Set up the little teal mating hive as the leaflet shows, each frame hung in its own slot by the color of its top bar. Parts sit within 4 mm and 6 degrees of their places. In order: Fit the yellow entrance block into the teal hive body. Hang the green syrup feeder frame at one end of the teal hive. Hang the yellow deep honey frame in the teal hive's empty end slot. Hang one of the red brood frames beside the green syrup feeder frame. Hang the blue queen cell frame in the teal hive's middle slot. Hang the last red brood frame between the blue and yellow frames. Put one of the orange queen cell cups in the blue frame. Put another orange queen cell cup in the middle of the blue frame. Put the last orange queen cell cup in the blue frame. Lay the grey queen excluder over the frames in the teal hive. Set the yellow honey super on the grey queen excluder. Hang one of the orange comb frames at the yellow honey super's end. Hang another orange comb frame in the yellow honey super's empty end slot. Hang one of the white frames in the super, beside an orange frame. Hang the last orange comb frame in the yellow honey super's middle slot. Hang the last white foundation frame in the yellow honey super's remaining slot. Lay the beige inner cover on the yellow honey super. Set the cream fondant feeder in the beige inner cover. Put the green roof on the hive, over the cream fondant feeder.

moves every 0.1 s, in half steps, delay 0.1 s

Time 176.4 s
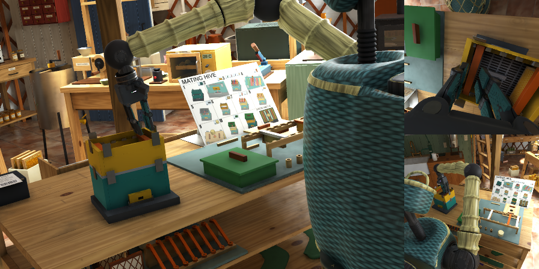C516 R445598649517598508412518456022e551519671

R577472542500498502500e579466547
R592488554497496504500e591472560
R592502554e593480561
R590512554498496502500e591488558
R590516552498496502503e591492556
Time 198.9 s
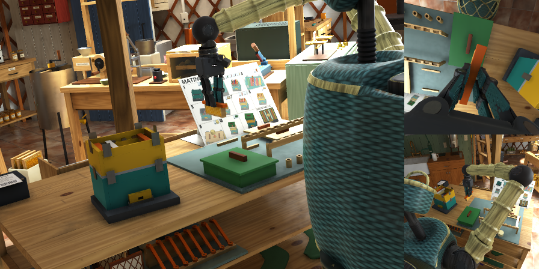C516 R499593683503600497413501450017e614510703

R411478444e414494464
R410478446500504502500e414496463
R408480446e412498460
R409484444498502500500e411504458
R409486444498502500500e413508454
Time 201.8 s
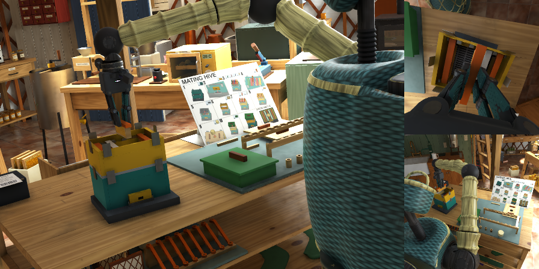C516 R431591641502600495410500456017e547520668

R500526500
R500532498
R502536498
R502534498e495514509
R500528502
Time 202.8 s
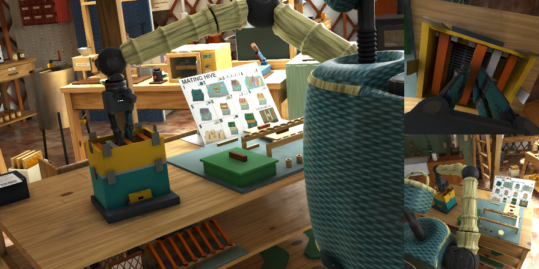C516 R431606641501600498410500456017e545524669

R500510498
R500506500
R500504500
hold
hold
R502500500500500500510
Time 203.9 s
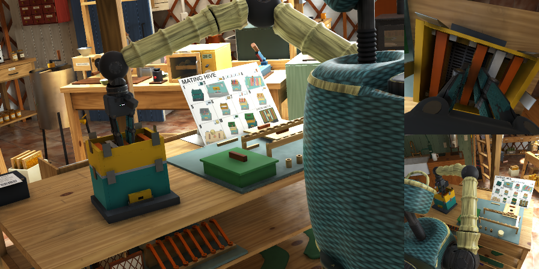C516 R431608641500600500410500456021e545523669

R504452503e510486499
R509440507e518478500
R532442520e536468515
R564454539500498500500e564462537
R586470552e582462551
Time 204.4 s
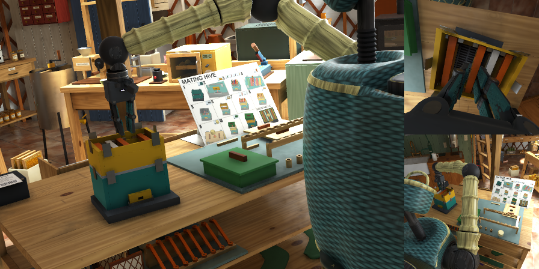C516 R434596643500600500410500456021e550518670

R595488557500498500500e585470556
R593498557500498498500e587476556
R593504557e586482554
R593506559498498498500e588486552
R595510559498496498500e588490550
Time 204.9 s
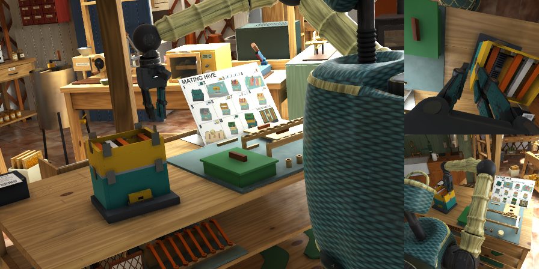C516 R458593658499600501411500454021e573510684

R595512557e589494546
R593512557500498498500e589496544
R593514557500498498500e589500542
R593516557500498498500e590504538
R591518556500496498500e592510536
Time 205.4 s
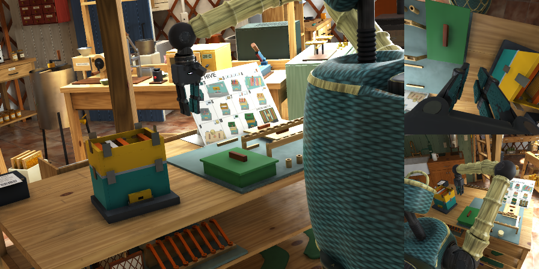C516 R484596674500600500412500452021e598508697

R591516556e593512532
R591516556500498498500e593512530
R593516557500498498500e595516529
R591516556e596518525
R591518556500498498500e596522521
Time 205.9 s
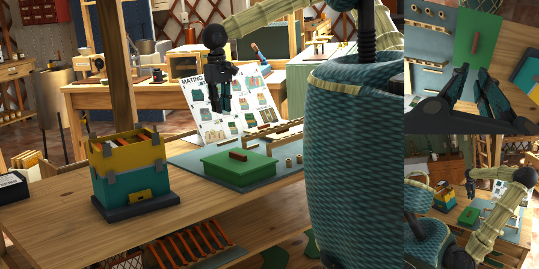C516 R509600690500600500414500450021e624511706

R592516554500496500500e597524517
R591516556e597528515
R591516556500498498500e595532513
R591518556e594536508
R592516554500498498500e594536504
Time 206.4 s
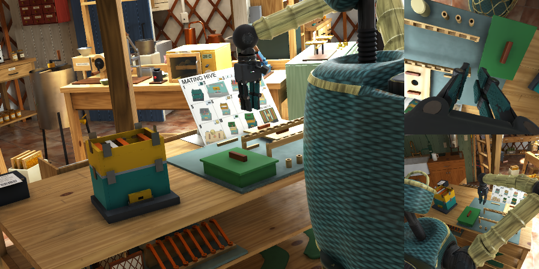C516 R534605705499600500415499448021e651519711

R591516556500496498500e593540502
R591516556e591544498
R591516556502498498500e592546494
R591516556502498498500e590548492
R591516556500498498500e586552489
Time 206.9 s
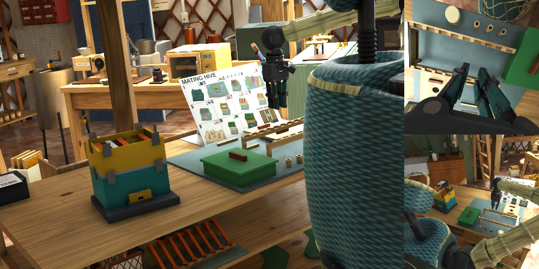C516 R559610721499600500416500445021e678531711

R591516556500498498500e582554487
R589516558e581556484
R589516556502498498500e575558482
R589518556500496498500e573562479
R582520551e561558482
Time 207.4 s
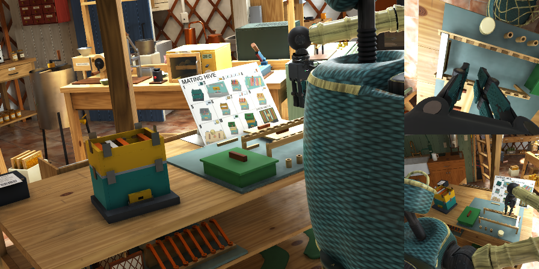C516 R584615737499600500417499444021e701547707

R569524543e548550484
R548526531502498498500
R528526518
R511518508
hold
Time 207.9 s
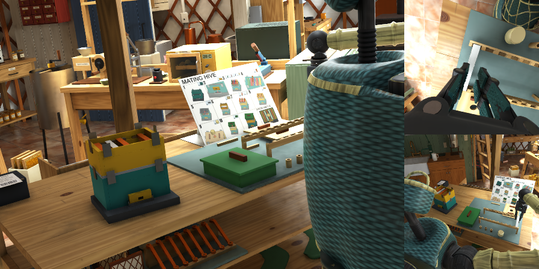C516 R601621747499600500419499442021e713560704

R500500500
hold
hold
R498498500
hold
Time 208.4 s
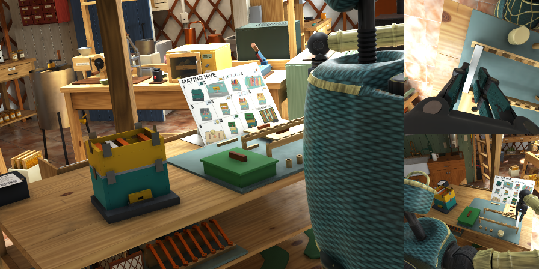C516 R601623747500600500418500442021e714561704

R496498497
R496498497
hold
hold
hold
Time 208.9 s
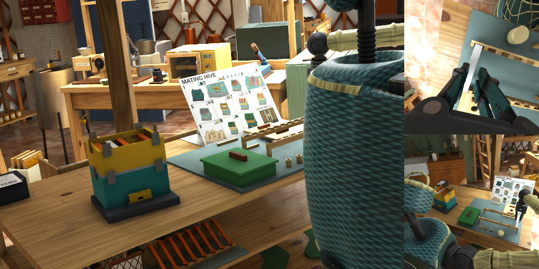C516 R601622747500600500418500442021e713560704

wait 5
R500500498
hold
hold
hold
R500518498
R500536498
R502540500
R500534500
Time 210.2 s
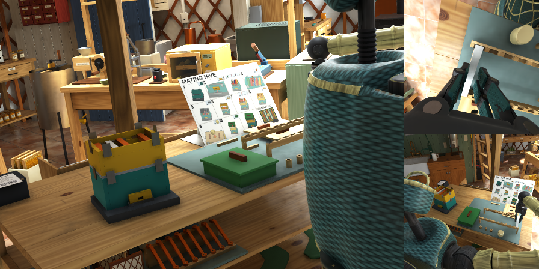C516 R601627747500600500418500442021e713561704

R498526498
R498520498
R500510498
hold
hold
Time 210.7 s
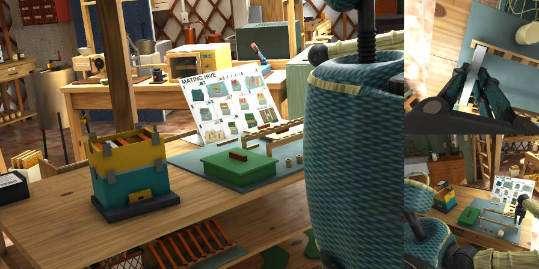C516 R601633747500600500418500442021e713563704

R498500498500500498488
hold
hold
R500500500
hold
hold
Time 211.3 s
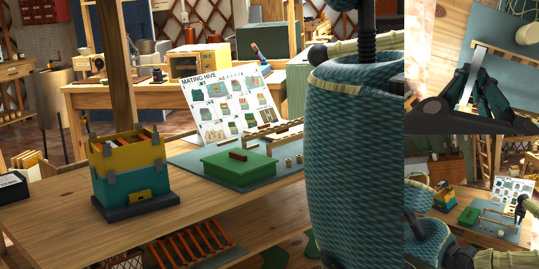C516 R601633747501600501418501442017e713562705

hold
R498478500
R498452498e503494496
R495426495
R485412490500502500500
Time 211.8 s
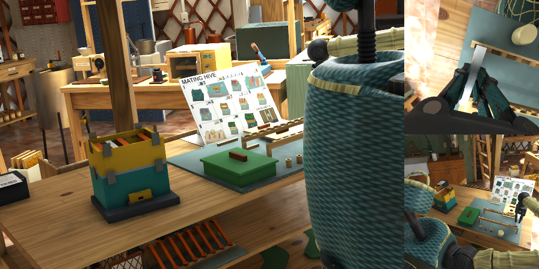C516 R601626747500600500418501442017e713562704

R457424474
R429446456
R414464448498502498500e437436520
R410474446498504500500e431442521
R411480444e425442518
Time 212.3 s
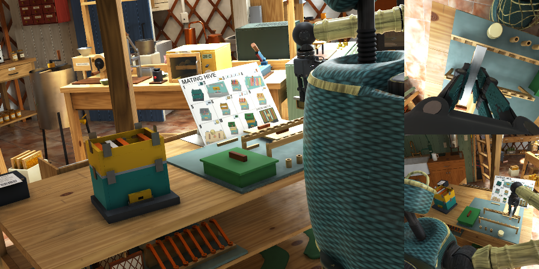C516 R585610737502600500417501444017e703547706

R411480442498502502500e425442514
R411480442498502502500e422444512
R409480444498504502500e418448509
R411482444e416454509
R411482444e415454505
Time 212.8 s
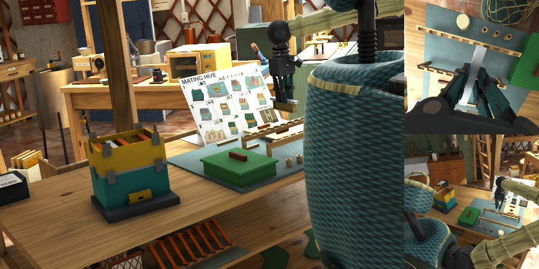C516 R561605722502600499416501446017e681531710

R409482444500502502500e411454502
R409480444498504500500e409458500
R409480444e410460496
R410482446498502502500e410466494
R410480446500504502500e411468490
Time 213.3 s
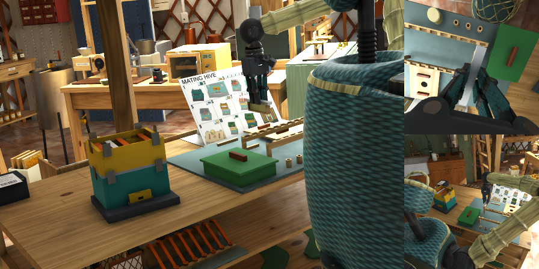C516 R537600707502600498415501447017e656519710

R411480444e409470488
R409480444498502502500e407474486
R408480446498502502500e408478482
R410482446e408480478
R411482444500504500500e408482476
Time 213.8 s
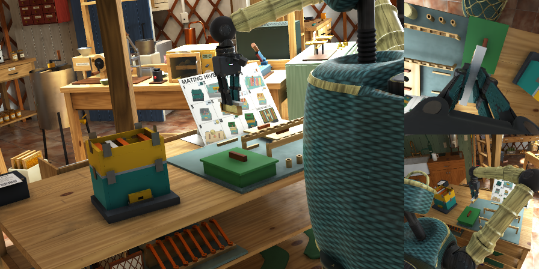C516 R512595691502600497414500450017e631510706

R411480444e409484474
R410480446498502502500e411488472
R410482446498502502500e413492468
R411482444e414494466
R411480444500502500500e414496464
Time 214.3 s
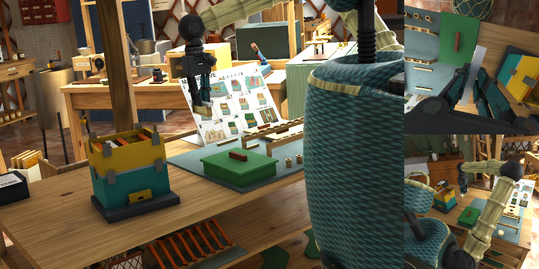C516 R488590676502600496412500452017e606506698

R411482444500504500500e414498463
R410484446500504502500e415502459
R410486446e417506457
R411488444500502502500e415510455
R411492444e415514453
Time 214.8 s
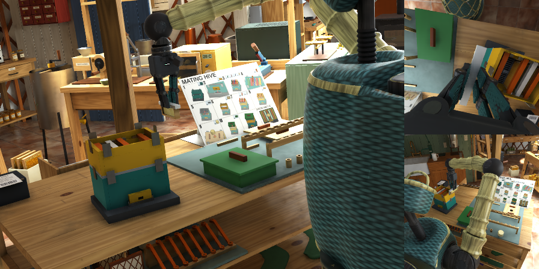C516 R464585661503600496411500454017e581507686

R410496446500502500500e416520451
R414502448e418524451
R425514454500502502500e431524459
R442524464e445524471
R468528480500502502500
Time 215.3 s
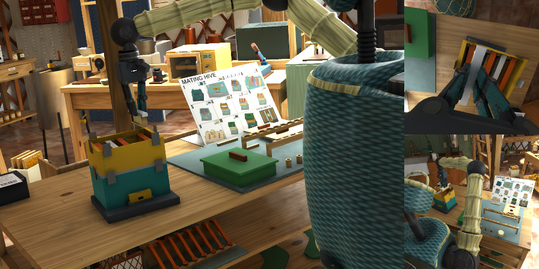C516 R441587647503600495410501456017e559512673

R487526492
R498516500
hold
hold
hold
hold
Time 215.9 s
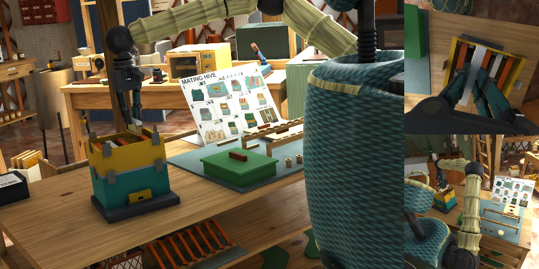C516 R438591645502600495410500456017e554515671

hold
hold
R502500500
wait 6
R498508500
R498518500
R500528498
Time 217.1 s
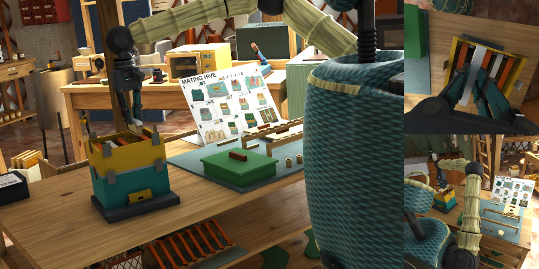C516 R438592645502600495410500456017e554515671

R500532498
R500534498
R500534500e494516511
R500530502
R499524504
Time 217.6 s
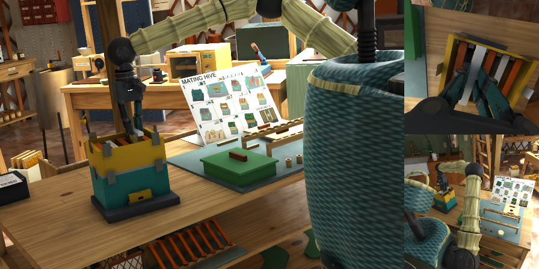C516 R438600645502600495410500456017e552518673

R500520502502500502500
R500522500506500503500
R500520500508500503500
R500518500506500503500
R500512500
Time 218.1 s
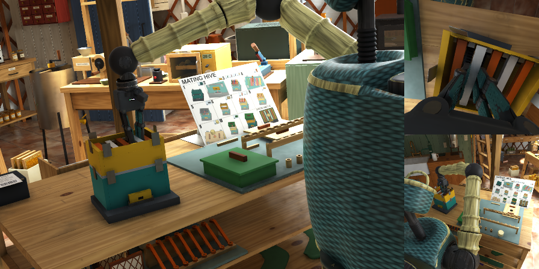C516 R438607645501600499410500456017e552518672

R500506500
R500502500
hold
hold
R500500500500500500510
R500500500500500500504
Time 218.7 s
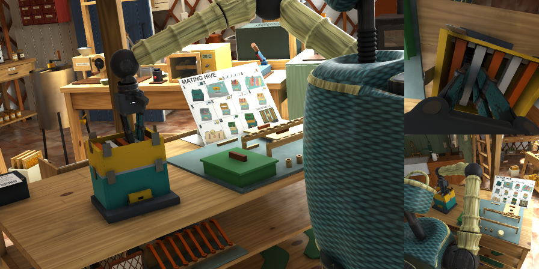C516 R438608645500600499410500456017e551518672

R500500500
hold
R500496500
R500482500
R500464500e508492499
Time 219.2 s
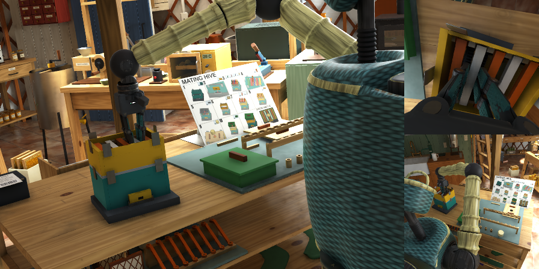C516 R438608645500600499410500456021e552518672

R506446503500498500500e514486500
R515440512500496500500e524480503
R538446535500488500500e545476524
R561462556500480500514e564480547
R573480570500476500500e575488560
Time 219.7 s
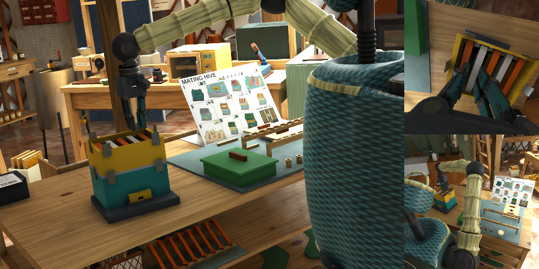C516 R442595648500600500412500452021e558514674

R577496573500474498500e576496564
R577504573500472498500e576502564
R577510573500472498500e577508562
R579514573500472498500e577512559
R577516573500470498500e577516557
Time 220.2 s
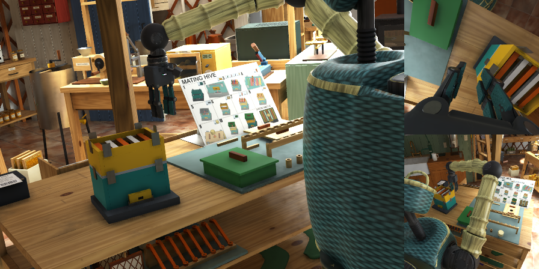C516 R463594668500600500427500432035e579513691

R575520570500470498500e576520554
R576524568500470500500e576522552
R575524570500470500500e578526549
R575522570500470498500e577528544
R573524570500470498500e575530542
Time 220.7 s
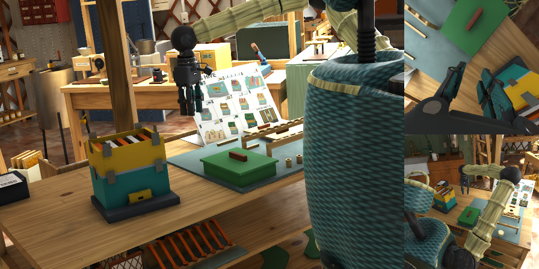C516 R484599688499600500449500414035e601518706

R573526570500470498500e577532540
R575526570500470498500e578534536
R575524570500470500500e578534532
R576524568500470500500e579534529
R574526568500470498500e576536524
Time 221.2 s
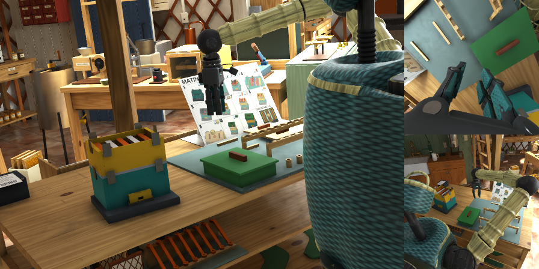C516 R504606708500600500476500403035e623527717

R574526568500470498500e574536520
R573524570502470500500e576536518
R575524570502470500500e573538516
R575524570500470498500e571538511
R573526570500470498500e572536507
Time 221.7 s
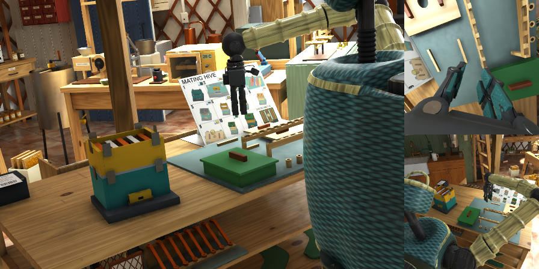C516 R525613727500600500505500400035e644538723

R574524568500470500500e568536505
R576524568502470500500e566536503
R575524570502470498500e563534500
R573526570502470498500e559536500
R572528568500472500500e557536497
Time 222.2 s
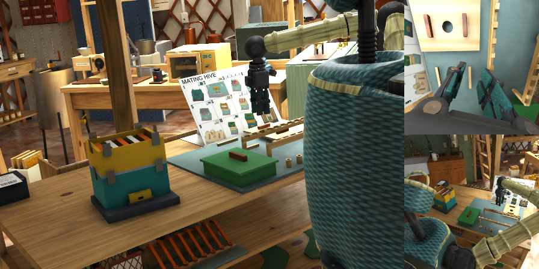C516 R545620747500600500533500406035e663548724

R570534566500472500500e553536497
R565540561500474498500e545536498
R549548545502480498500
R531552528502488500500
R516544514502494500500
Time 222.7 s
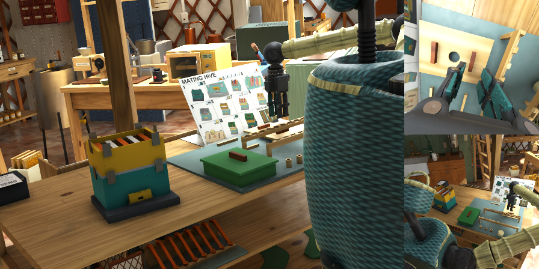C516 R563631764500600500555500417035e676558724

R505530505
R498514500
hold
hold
R500498498
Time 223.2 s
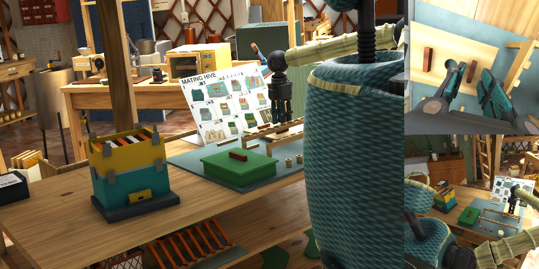C516 R565638766500600500557500418035e677560724

hold
hold
R498498498
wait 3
R496514497500498500500
R495528495
R496530497e495514505
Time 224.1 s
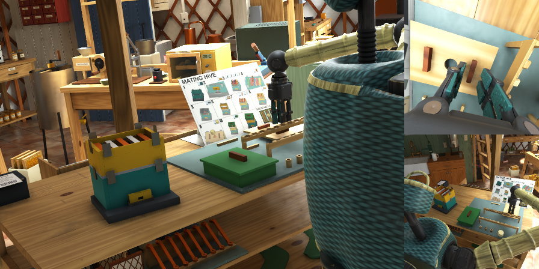C516 R565639765500600501558500418035e676560724

R498524498e499514504
R500520498
R500516498
hold
R500502500
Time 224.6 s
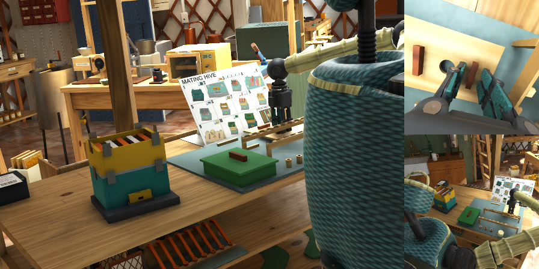C516 R565646765500600500558500418035e676563725

R500500500500500500464
hold
hold
hold
hold
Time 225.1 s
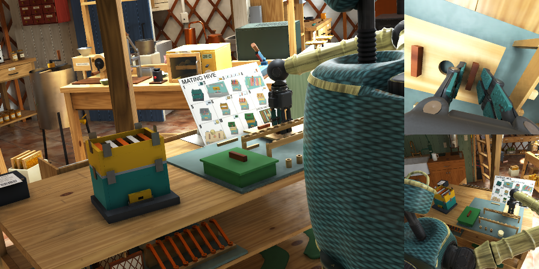C516 R565646765500600500558500418035e676563725

hold
hold
hold
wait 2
R498476498
R498450498
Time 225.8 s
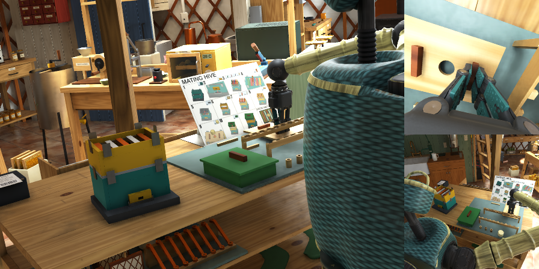C516 R565646765500600500558500418012e676563725

R498420498500500500500e505478493
R495404495500502500500e503470490
R473408478500510500500e485464494
R447424457500518500500e464460499
R429444440500524498500e449460503
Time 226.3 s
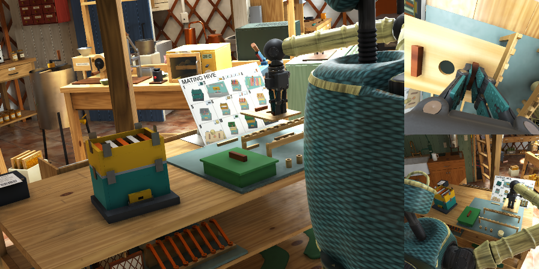C516 R561625762500600500553500416012e675556723

R420454435500526500500e441460504
R420464433500528500500e437460502
R420466433500528500500e436462500
R418466431500528502500e434462497
R418466433500528502500e432464497
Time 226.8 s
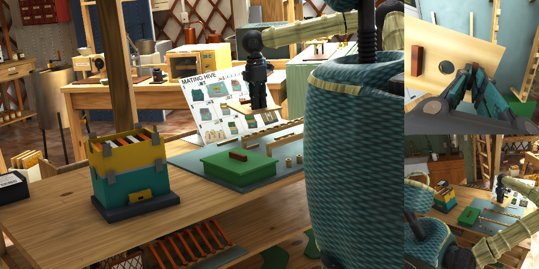C516 R540614744501600500530500405012e659545724

R420466433500528500500e430460493
R420466433500528500500e427460490
R420466433500528502500e427460486
R420466431500528502500e426460482
R420464433500528500500e422462480
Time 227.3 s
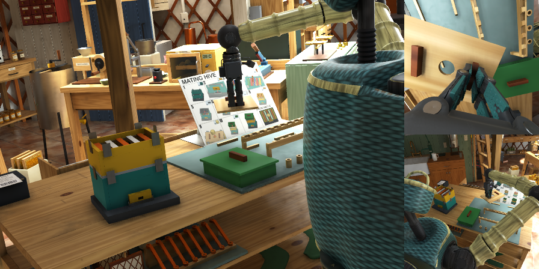C516 R518605726501600500503500400012e639534721

R418466433500528500500e421462475
R418468433500528502500e421464473
R420468433502528502500e423466470
R422468433502528500500e422466466
R420470433500528500500e418468463
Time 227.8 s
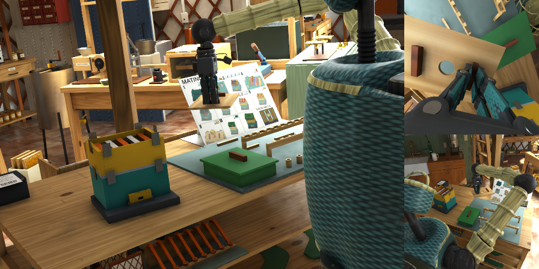C516 R496596707500600500476500403012e618524714

R416474432500528500500e419472459
R416480431500528502500e417474457
R418484431502528502500e417478455
R418484431502530500500e418482451
R416490431500530500500e416486449
